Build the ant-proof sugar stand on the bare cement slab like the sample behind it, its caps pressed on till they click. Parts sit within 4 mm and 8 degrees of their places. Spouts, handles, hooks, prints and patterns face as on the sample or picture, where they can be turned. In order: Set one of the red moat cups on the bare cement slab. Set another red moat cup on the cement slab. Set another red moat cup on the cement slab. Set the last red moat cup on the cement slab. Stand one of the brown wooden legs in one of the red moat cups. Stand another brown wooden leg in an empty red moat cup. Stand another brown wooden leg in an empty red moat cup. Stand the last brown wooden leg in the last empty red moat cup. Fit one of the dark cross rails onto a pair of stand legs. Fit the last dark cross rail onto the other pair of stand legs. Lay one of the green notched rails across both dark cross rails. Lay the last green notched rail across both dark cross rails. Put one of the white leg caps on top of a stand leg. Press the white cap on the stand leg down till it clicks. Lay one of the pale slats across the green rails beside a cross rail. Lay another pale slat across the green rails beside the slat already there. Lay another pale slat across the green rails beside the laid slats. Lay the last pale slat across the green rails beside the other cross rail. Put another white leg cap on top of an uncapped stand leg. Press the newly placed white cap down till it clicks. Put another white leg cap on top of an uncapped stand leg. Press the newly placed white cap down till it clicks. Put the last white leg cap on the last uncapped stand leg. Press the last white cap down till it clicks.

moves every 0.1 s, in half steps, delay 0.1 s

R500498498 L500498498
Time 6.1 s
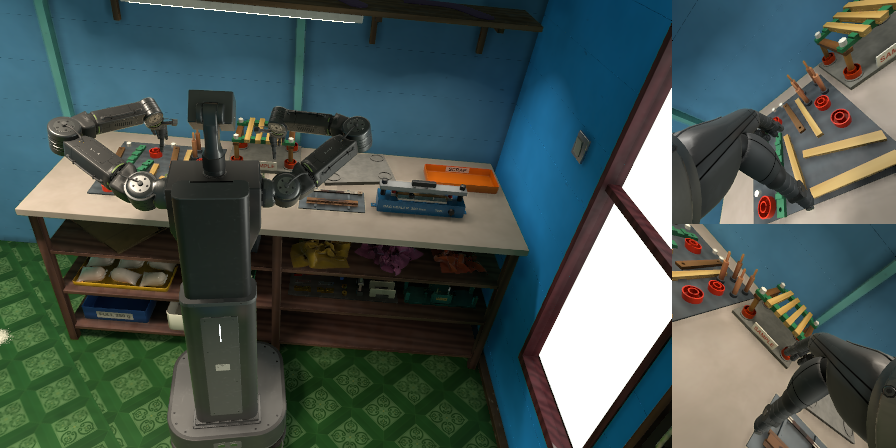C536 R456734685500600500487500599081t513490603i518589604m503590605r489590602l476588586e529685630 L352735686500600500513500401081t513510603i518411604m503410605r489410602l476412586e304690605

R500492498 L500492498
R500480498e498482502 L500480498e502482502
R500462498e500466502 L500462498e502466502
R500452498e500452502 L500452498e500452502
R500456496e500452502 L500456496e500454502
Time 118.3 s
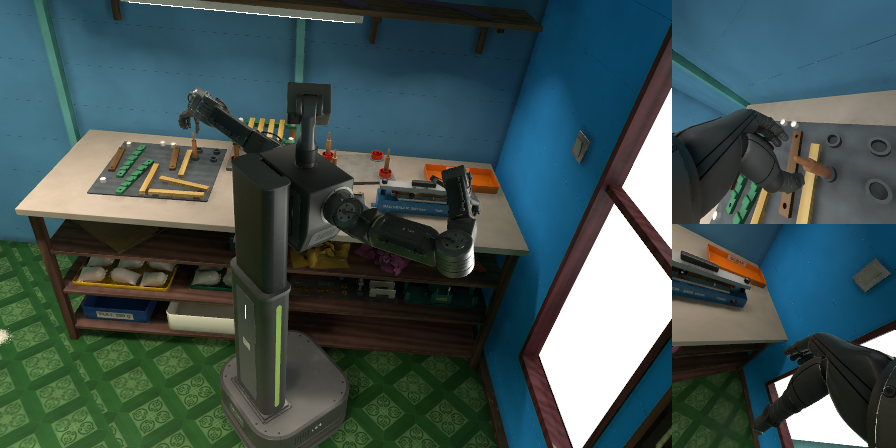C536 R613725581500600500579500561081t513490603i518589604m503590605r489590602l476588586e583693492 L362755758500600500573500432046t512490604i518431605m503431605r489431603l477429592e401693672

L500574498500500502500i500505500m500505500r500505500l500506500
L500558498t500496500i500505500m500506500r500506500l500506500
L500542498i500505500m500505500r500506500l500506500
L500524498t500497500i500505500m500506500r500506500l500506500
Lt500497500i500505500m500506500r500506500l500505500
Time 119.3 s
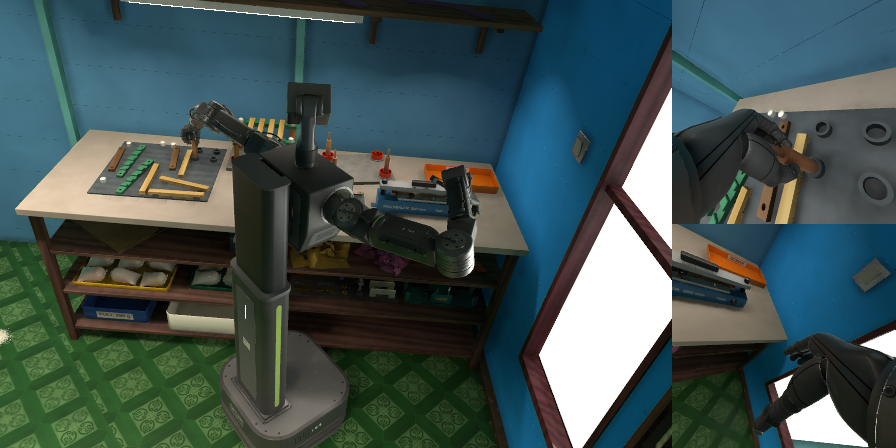C536 R613725581500600500579500561081t513490603i518589604m503590605r489590602l476588586e583693492 L362771758499600500573500432019t512479604i517447605m503448606r489449603l477446592e404699676

Lt500501500i500501500r500506499l500505500
Lt500495499i500502499m501501499r500503500l500504500
L500496498t501490497i500504498m501501499
L500480498
L500458496t501490498m500503499r500501500l500501500
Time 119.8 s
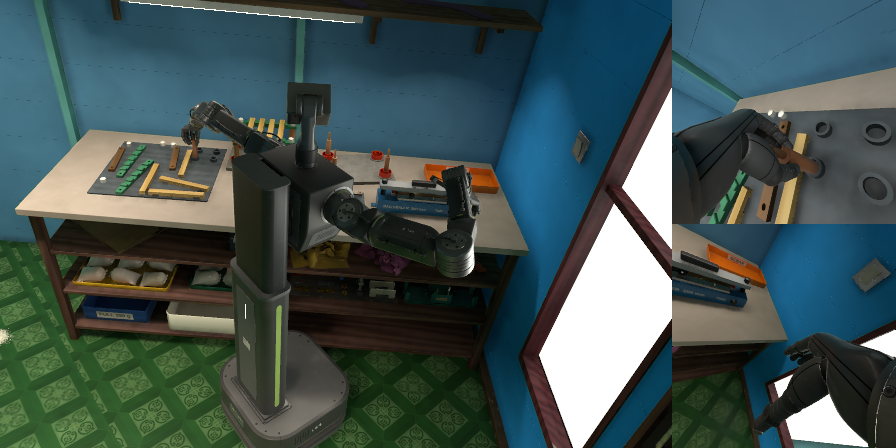C536 R613725581500600500579500561081t513490603i518589604m503590605r489590602l476588586e583693492 L362770758499600500573500432015t513477604i518449605m504450606r489455602l477453592e404699676

L500432496i499505499
L500412496m500504498
L500388498i500506498
L500372498t500491498i500507498m500505498
L498366498t500489497
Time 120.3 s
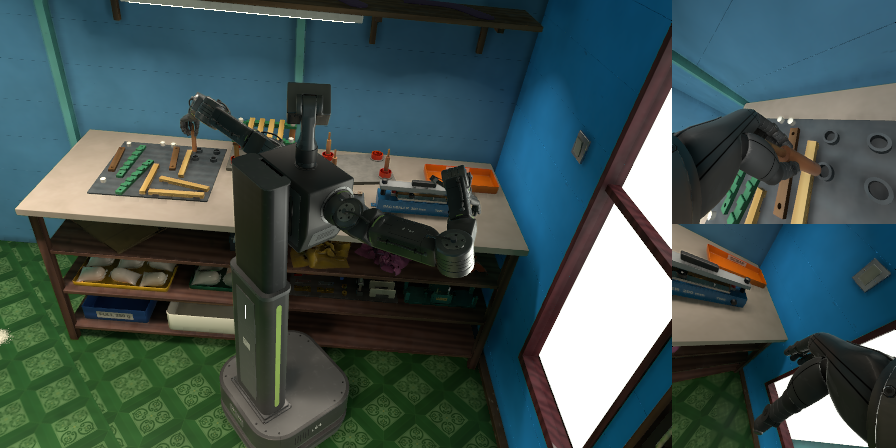C536 R613725581500600500579500561081t513490603i518589604m503590605r489590602l476588586e583693492 L362757758499600500573500432015t513476604i517448606m503451605r489456602l477454592e401693673

L498372496t500488497i499507498
L500384496
L500404496
L500436498
L500468498
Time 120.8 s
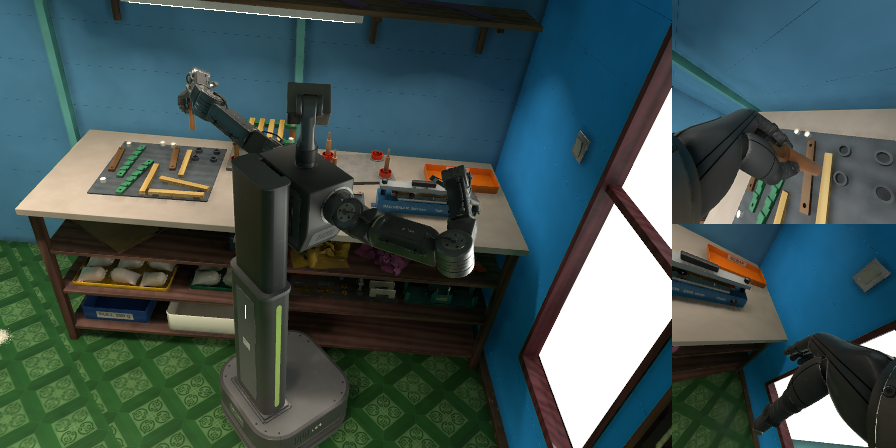C536 R613725581500600500579500561081t513490603i518589604m503590605r489590602l476588586e583693492 L362731758499600500573500432014t513476604i517448605m503451606r489456602l477454592e401686670

hold
hold
hold
B503498498
B511492493
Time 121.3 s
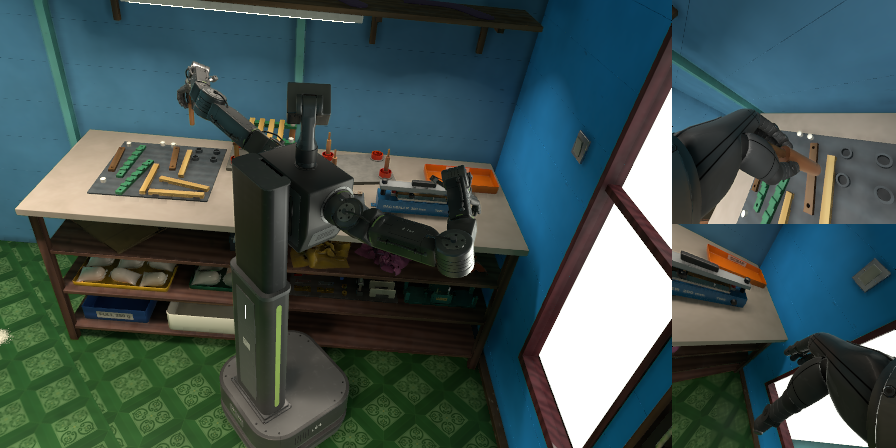C536 R613725581500600500579500561081t513490603i518589604m503590605r489590602l476588586e583693492 L363727758499600500573500432014t513476604i517448605m503451606r489456602l477454592e402685670

B522484487
B533476481
B542470475
B547466471
B549465470
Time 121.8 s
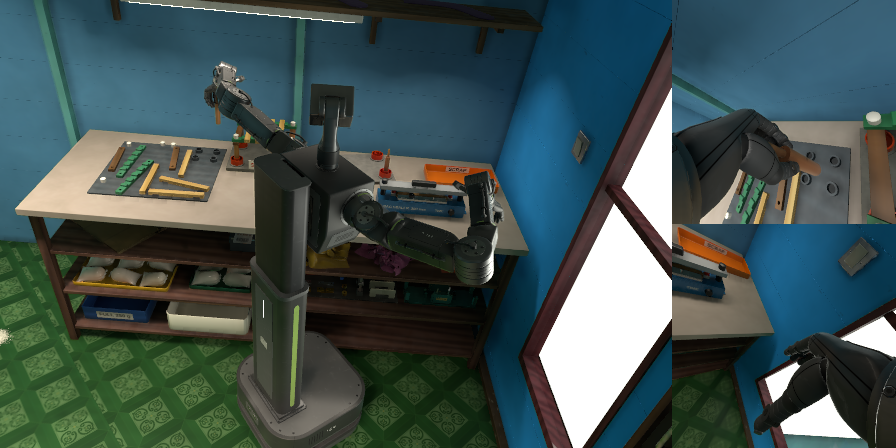C536 R637725570500600500584500555081t513490603i518589604m503590605r489590602l476588586e599693484 L401727767499600500568500426014t513476604i517448605m503451606r489456602l477454592e433684676

B548465471
B544468473
B537473477
B528480483
B517488490
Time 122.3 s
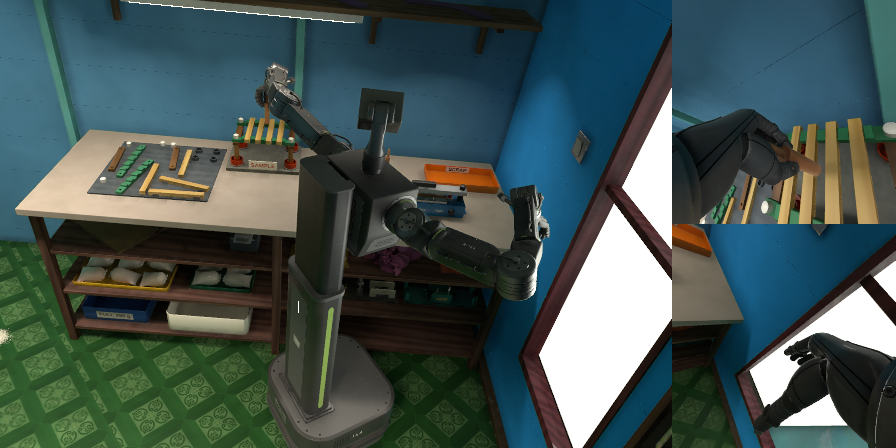C536 R664726556499600500588501547081t513490603i518589604m503590605r489590602l476588586e618693474 L447727774499600500561501421014t513476604i517448605m503451606r489456602l477454592e470685680

L490502499 B507495496
L490504501500500498500
hold
hold
hold
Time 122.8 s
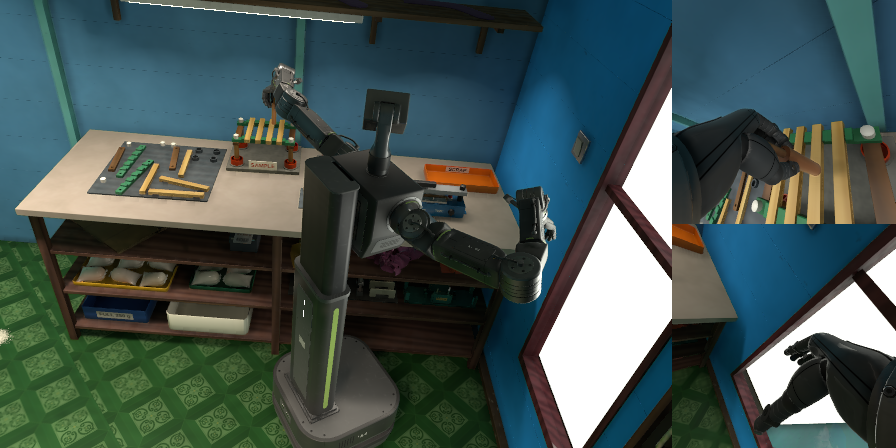C536 R664725555500600500589500546081t513490603i518589604m503590605r489590602l476588586e619693473 L449727774500600500560500420014t513476604i517448605m503451606r489456602l477454592e472685680

hold
L500496496
hold
hold
hold
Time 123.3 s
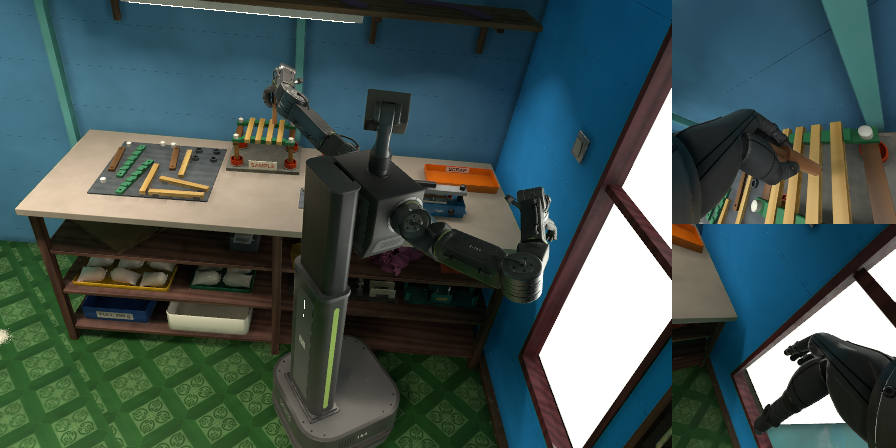C536 R665725555500600500589500546081t513490603i518589604m503590605r489590602l476588586e619693473 L450727774500600500560500420014t513476604i517448605m503451606r489456602l477454592e473685680

hold
L524498499500506500500
L548498500500512500500
L575498503500518500500
L593498503500522500500
